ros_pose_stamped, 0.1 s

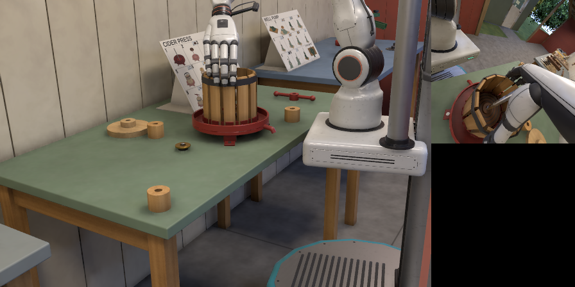R 459 -38 949, -2 0 -100, -29 96 1, 136, tips 22 -31 167, 30 165 168, 6 164 169, -18 158 169, -40 153 142. Base. Camera -25 1487 1302, 31 -89 -34, -95 -32 -3
pose: {position: {x: 0.4592, y: -0.0384, z: 0.9487}, orientation: {x: 0.144, y: -0.990, z: -0.002, w: 0.008}}
gripper: {position: 0.1363}
thumb: {thumb_x: 0.0221, thumb_y: -0.0308, thumb_z: 0.1669}
index: {index_x: 0.0305, index_y: 0.1646, index_z: 0.1681}
middle: {middle_x: 0.0060, middle_y: 0.1639, middle_z: 0.1695}
ring: {ring_x: -0.0181, ring_y: 0.1576, ring_z: 0.1688}
little: {little_x: -0.0400, little_y: 0.1527, little_z: 0.1421}
base: {forward: 0.0000, left: 0.0000, turn_left: 0.000}

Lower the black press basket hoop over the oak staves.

pose: {position: {x: 0.4590, y: -0.0386, z: 0.9501}, orientation: {x: 0.144, y: -0.990, z: -0.002, w: 0.008}}
thumb: {thumb_x: 0.0221, thumb_y: -0.0328, thumb_z: 0.1659}
index: {index_x: 0.0305, index_y: 0.1666, index_z: 0.1671}
middle: {middle_x: 0.0060, middle_y: 0.1659, middle_z: 0.1684}
ring: {ring_x: -0.0181, ring_y: 0.1596, ring_z: 0.1678}
little: {little_x: -0.0400, little_y: 0.1547, little_z: 0.1401}
base: {forward: -0.0001, left: 0.0000, turn_left: 0.000}
